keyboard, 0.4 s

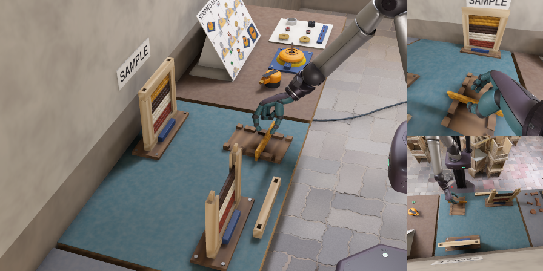R 182 1071 1470, -22 84 -50, -91 0 41, 31, tips 15 24 124, 23 70 125, 6 70 125, -10 40 66, -22 39 59. Base. Camera 1999, -1 60 80, 100 2 0

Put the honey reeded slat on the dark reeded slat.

> s1
